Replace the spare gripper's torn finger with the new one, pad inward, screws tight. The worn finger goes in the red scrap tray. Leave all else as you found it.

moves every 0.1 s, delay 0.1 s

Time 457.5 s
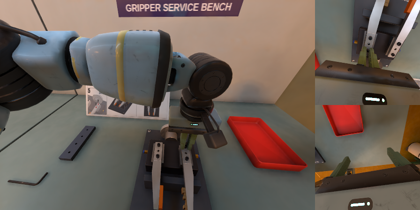C535 R615549280500600501600500499110e637509207 L520574301499600500400499500008e445511290 E500535

L500499500500441499500e503484491
L500499500499441500500
L500500500499441500500e506483489
L500500500500442500500
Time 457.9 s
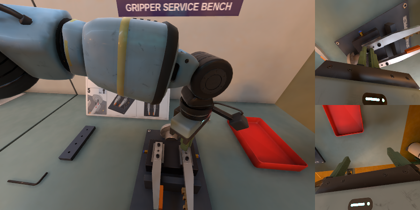C535 R615549280500600501600500499110e637509207 L520574301500600499437499422008e446505286 E500535

L500498500501458500500
L500497500500482500500
hold
L500499501
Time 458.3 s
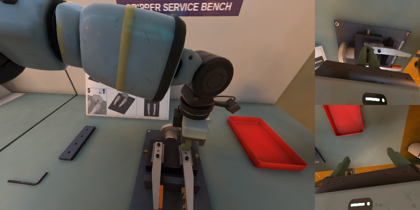C535 R615549280500600501600500499110e637509207 L520573301500600500482499402008e448499283 E500535

hold
hold
L499484500
L496470500500503500500
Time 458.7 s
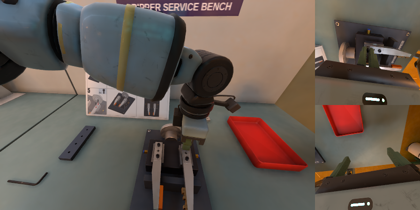C535 R615549280500600501600500499110e637509207 L520572301499600499481499402008e448500283 E500535

L480470501500514500500e475497501
L463479503500525500500e457510510
L452489507500531500500e448518512
L449497507500533500500
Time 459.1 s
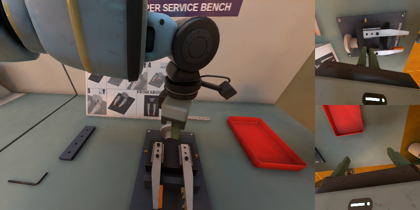C535 R615549280500600501600500499110e637509207 L509561302500600500457500410008e437499284 E500535

L448500506500533501500
L449500505500533501500
L449501506500534501500e454514493
L449501506500534501500e456514490
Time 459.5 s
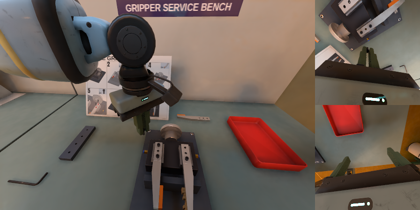C535 R615549280500600501600500499110e637509207 L487561305500600500418500442008e415507285 E500535

L448500506500534501500e457516488
L449500506500534500500e460516486
L449500506500534500500e461516483
L449500506500534501500e464515481
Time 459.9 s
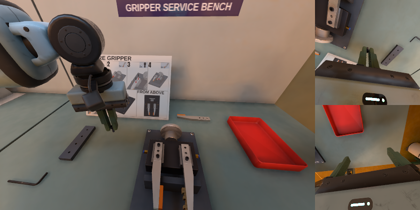C535 R615549280500600501600500499110e637509207 L464561308501600500400501490008e395514279 E500535

L449500506500534501500e467511478
L449500506500534501500
L449500506500534501500
L449502506500535501500
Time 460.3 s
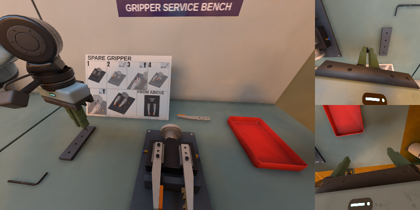C535 R615549280500600501600500499110e637509207 L442561310500600500409500540008e380520270 E500535

L452509506501538501500e477515478
L457519505501541501500
L472532503500540501500
L487541502500536501500
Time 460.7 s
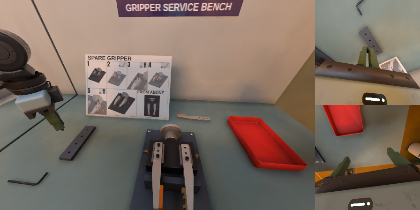C535 R615549280500600501600500499110e637509207 L422566313500600500446500584008e370528261 E500535

L497539502500529500500
L500530500500521500500
L500516500501512500500
L500505500
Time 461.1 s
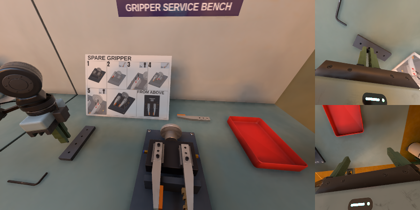C535 R615549280500600501600500499110e637509207 L420582313500600500482500598008e367536259 E500535

hold
hold
L502500493
L504501487
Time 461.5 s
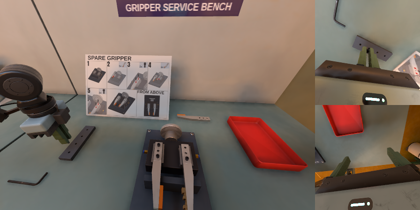C535 R615549280500600501600500499110e637509207 L420582313500600501483499599008e366536259 E500535

L505501486e497497494
L504500489499500500500
L502499494
hold
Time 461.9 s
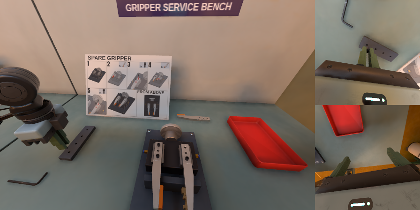C535 R615549280500600501600500499110e637509207 L422582307500600500483500599008e365535256 E500535

hold
L500506500
L500512500
L499514500
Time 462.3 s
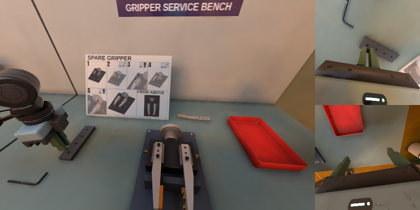C535 R615549280500600501600500499110e637509207 L422584307500600500483500599008e365536256 E500535

L499512500
L500507500
hold
hold
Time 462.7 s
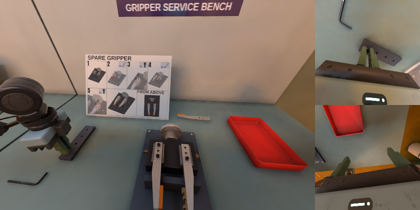C535 R615549280500600501600500499110e637509207 L422588307500600500483500599008e365538256 E500535

L500503500
L500505500
L500504500
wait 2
L500502500500500500510
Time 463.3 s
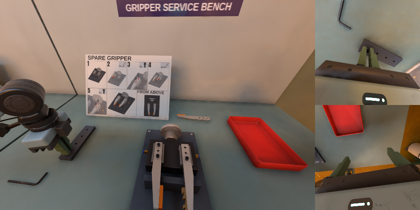C535 R615549280500600501600500499110e637509207 L422589307500600500483500599008e364538256 E500535

hold
hold
hold
L500491500
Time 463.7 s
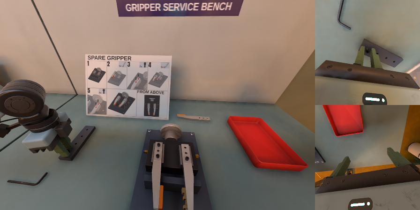C535 R615549280500600501600500499110e637509207 L422589307500600500483500599018e364538256 E500535

L500476500
L501462500
L501453500e505481503
L508452498500506500500e508478506
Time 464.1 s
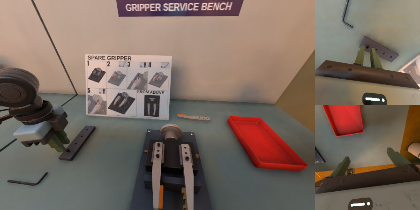C535 R615549280500600501600500499110e637509207 L422580307500600500483500599018e365536256 E500535

L520457496500516500500
L533469495500525500500
L544484494500533500500
L550496493500538501500
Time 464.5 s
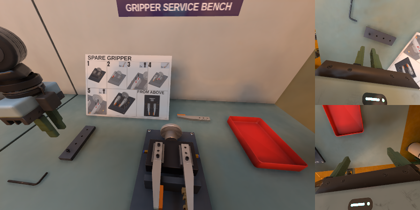C535 R615549280500600501600500499110e637509207 L430562306500600501505499600018e370527262 E500535

L552500492500540501500e529490529
L552500492500540500500e532490528
L552500492500540500500e534494528
L551501492500540500500e538497528
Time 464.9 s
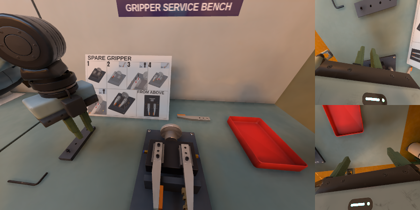C535 R615549280500600501600500499110e637509207 L453561302499600501560500580018e383523274 E500535

L552500492499540499500e540497526
L552500493499539499500
L551500492500539500500
L551500492501540500500
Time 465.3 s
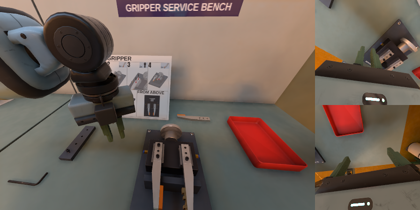C535 R615549280500600501600500499110e637509207 L475561299500600500595500531018e401522286 E500535

L552500492500540499500e548499515
L551501492500540500500
L551500493501540500500
L551502493500541499500
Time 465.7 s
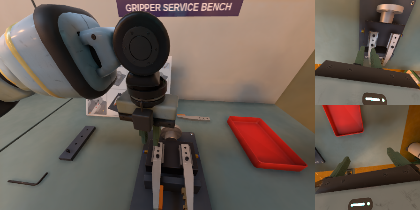C535 R615549280500600501600500499110e637509207 L498561295499600500596501471018e423522293 E500535

L549507493500542499500e547506503
L537514494500539500500
L519521497501532500500
L506520500501520499500
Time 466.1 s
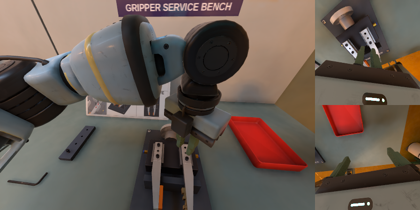C535 R615549280500600501600500499110e637509207 L518564292499600500561500421018e443525295 E500535

L500510500500509499500
L499502500
L500500500
hold
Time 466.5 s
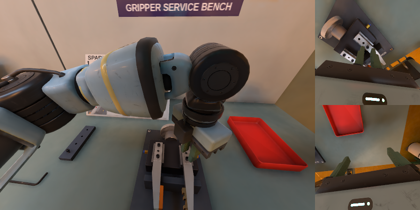C535 R615549280500600501600500499110e637509207 L520569292500600500545500411018e444529296 E500535

L500503500500509500500
L500509500500525500500
L500513500500528500500e498510502
L500514500500517500500e500505501
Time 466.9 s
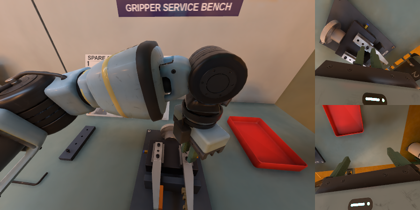C535 R615549280500600501600500499110e637509207 L520571292500600500529500404018e444531296 E500535

L500510500500506500500e500505501
hold
hold
L500501500500475500482
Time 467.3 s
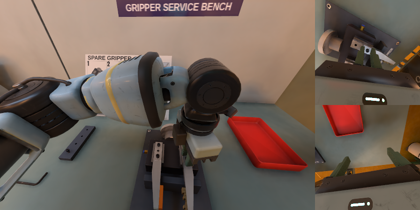C535 R615549280500600501600500499110e637509207 L520574292500600500514500401018e444533297 E500535

L500501500500450500500e499494499
L500501500500441500500
L500501500500440500500e499490498
L500501500500440500500
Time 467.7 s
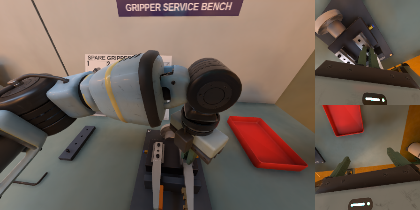C535 R615549280500600501600500499110e637509207 L520574292500600500566500425008e444531296 E500535

L500501500500441500500
L500501500499441499500e499490498
L500501500499441499500
L500501500500441500500
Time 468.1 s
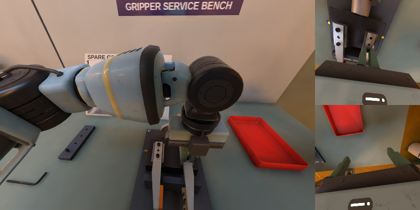C535 R615548280500600501600500499110e637509207 L520574292500600500600500505008e443526295 E500535

L500501500500441500500e501489497
L501501500500441500500
L501501500499441500500e500487496
L501501500499441500500
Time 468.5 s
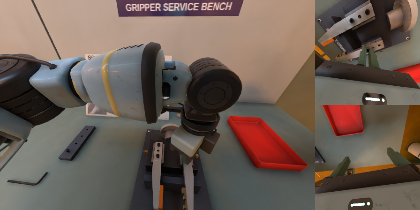C535 R615548280500600501600500499110e637509207 L520574292500600500559500581008e443522294 E500535

L501501500500440500500
L501501500500440500500e500486495
L501500500500441499500
L501500500500441499500
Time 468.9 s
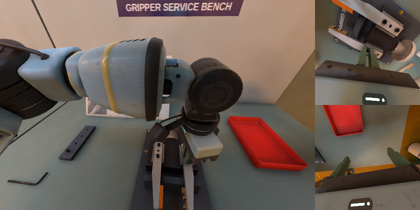C535 R615549280500600501600500499110e637509207 L520574292500600500473500596008e443517292 E500535

L501500500500441500500e501485493
L501500500500441500500
L501500500500441500500e502482491
L501500500500441499500
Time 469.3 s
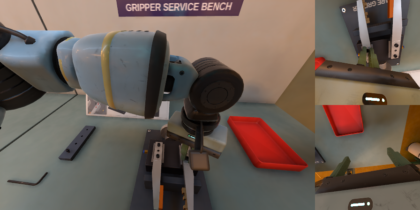C535 R615549280500600501600500499110e637509207 L520574292500600500408500540008e443510289 E500535

L501500500500441499500e503482490
L501500500500441500500
L501500500500441500500e506482488
L501500500500441500500
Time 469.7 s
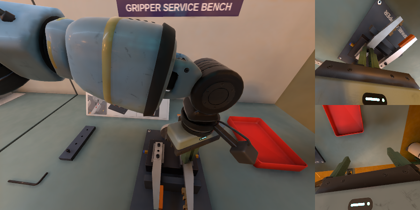C535 R615549280500600501600500499110e637509207 L520574292500600500412500453008e445503285 E500535

L501500500500445500500e506482486
L500500500500466499500
L500500500500488500500
L500500500500498500500
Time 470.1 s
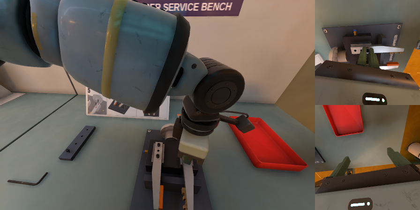C535 R615549280500600501600500499110e637509207 L520574292500600500466500406008e447496280 E500535

hold
L500500500500504500510
L500500500500525500500e494517513
L500500500500547500500e489534524
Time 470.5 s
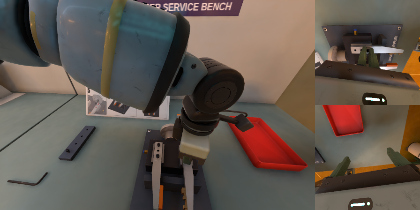C535 R615549280500600501600500499110e637509207 L520574292500600500466500406011e447496280 E500535

L500501501500557500500
L500500501500559500500
L500500500501559500500
L500500500501559500500e498516508
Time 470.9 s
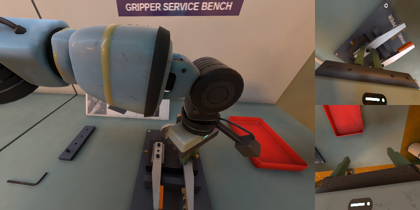C535 R615548280500600501600500499110e637509207 L520574292500600500409500458018e443509288 E500535

L500500500500559500500
L500500500500559500500e500514506
L500501500500559501500
L500500499500559501500e501511504
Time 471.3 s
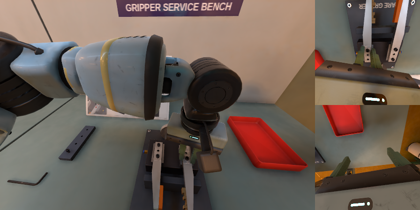C535 R615549280500600501600500499110e637509207 L520574292500600500411500545018e442516292 E500535

L500500500500559500500
L500500500500559500500
L500500500500556500500e500506502
L500500500501553500500
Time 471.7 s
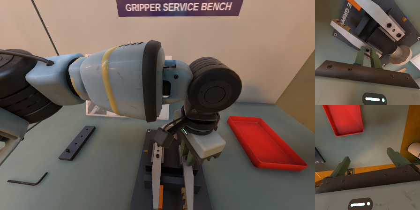C535 R615549280500600501600500499110e637509207 L520574292500600500479500598018e443522294 E500535

L500500500501554500500e499506502
L500501500500557500500
L500500500500559500500e502508502
L500500500500559500500
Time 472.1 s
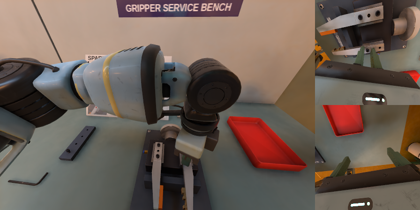C535 R615549280500600501600500499110e637509207 L520575292500600500558500582018e443525295 E500535

L500500500501559500500
L500500500501559500500e502509502
L500500500500559500500
L500500500500559500500e503506501
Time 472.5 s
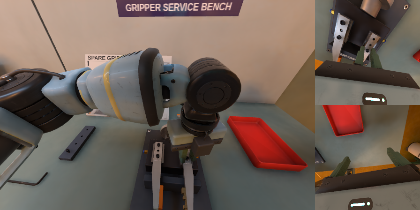C535 R615549280500600501600500499110e637509207 L520574292500600500600500506018e443529296 E500535

L500501500501559500500
L500500500501560500500
L500500500500559500500e502506501
L500500500500558500500
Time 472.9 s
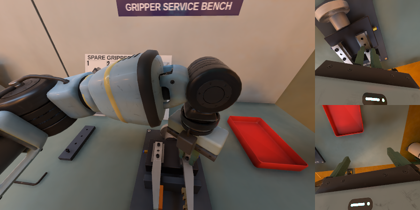C535 R615548280500600501600500499110e637509207 L520574292500600500567500426018e444533296 E500535

L500500500500542500500
L500500500500518500500
L500500500
hold
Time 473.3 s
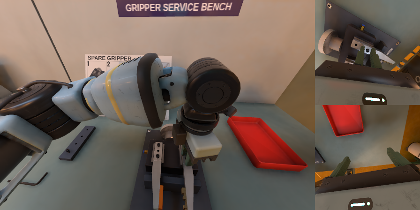C535 R615549280500600501600500499110e637509207 L520574292500600500513500401018e444535297 E500535

L500500500500499500482
L500500500500482500500e498483497
L500500500500458500500
L500500500500444500500e498484497
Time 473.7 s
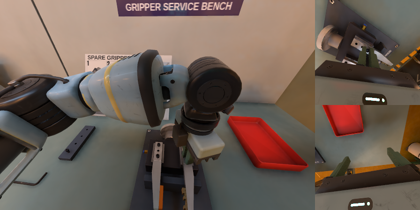C535 R615548280500600501600500499110e637508207 L520574292500600500532500405009e444531296 E500535

L500500500500441500500
L500500500500441500500e498490498
L500500500499441500500
L500500500499441500500e499489497
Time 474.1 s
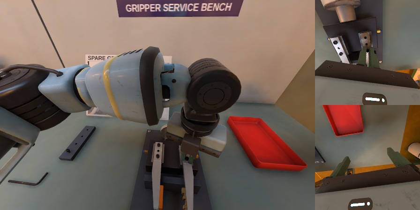C535 R615549280500600501600500499110e637509207 L520575292500600500594500465009e443527295 E500535

L500500500500441500500
L500500500500443500500e500487496
L500500500500446500500
L500500500500446500500
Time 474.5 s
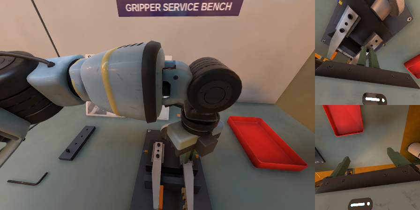C535 R615549280500600501600500499110e637509207 L520574292500600500587500549009e443522294 E500535

L500500500500444500500
L500500500499442500500
L500500500499441500500
L500500500500441500500e501487495
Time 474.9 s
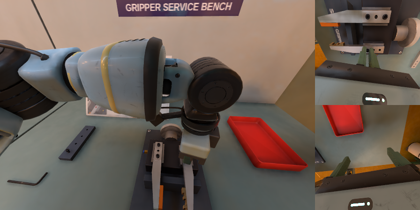C535 R615549280500600501600500499110e637509207 L520574292500600500520500598009e443518293 E500535

L500500500500441500500
L501500500500441500500e501484493
L501500500500441500500
L501500500500441500500e502482491
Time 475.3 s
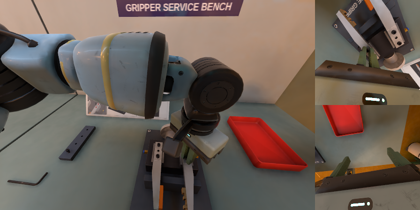C535 R615549280500600501600500499110e637509207 L520574292500600500436500577009e443512290 E500535

L500500500500441499500
L501500500500441499500e503482490
L501500500500441500500
L501500500500441500500e506482488
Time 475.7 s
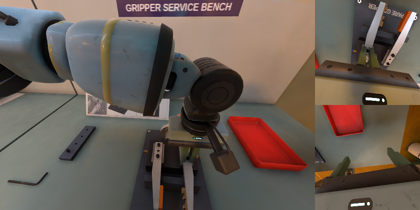C535 R615549280500600501600500499110e637509207 L520574292500600500400500498009e444505286 E500535

L501500500500441500500
L501500500500441500500e507481485
L501500500500441499500
L501500500500452499500
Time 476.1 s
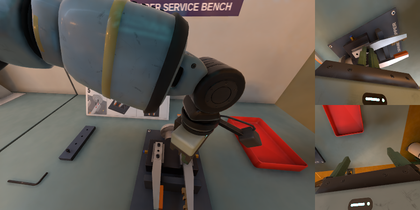C535 R615549280500600501600500499110e637509207 L520574292500600500439500421009e447497281 E500535

L501500500500475500500e504491492
hold
hold
L501500499500526500510e488526522
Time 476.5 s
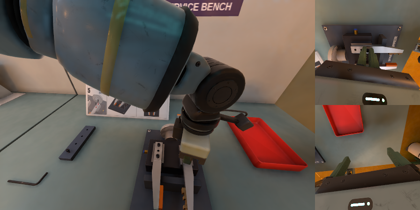C535 R615549280500600501600500499110e637509207 L520574292500600500469500405009e449493277 E500535

L501500499500551500509e482545535
L499500502500559500500
L499500502500559500500
L500500500500559500500
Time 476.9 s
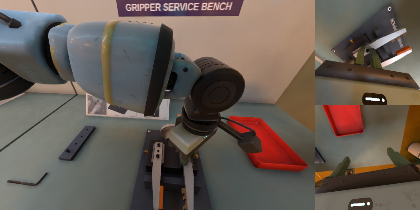C535 R615549280500600501600500499110e637509207 L520574292500600500414500448018e444506287 E500535

L500500500500559500500e497516508
L500501500500559500500
L500501500501559500500
L500500500500559500500e499515506
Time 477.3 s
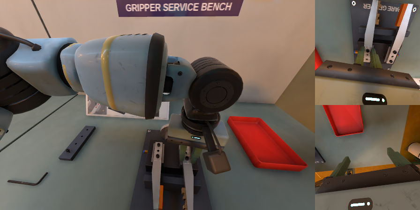C535 R615549280500600501600500499110e637509207 L520574292500600500406500534018e443514291 E500535

L500500500500559500500
L500500500500559500500e500511504
L499500500501559500500
L500500500501556500500e501506502
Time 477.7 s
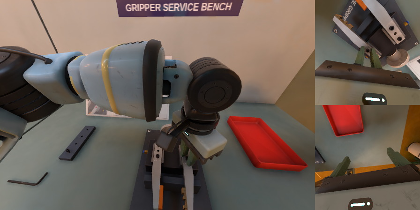C535 R615549280500600501600500499110e637509207 L520574292500600500468500595018e443520293 E500535

L500501500500553501500e501504501
L500500500500554501500
L500500500500557500500e502511503
L500500500500559500500
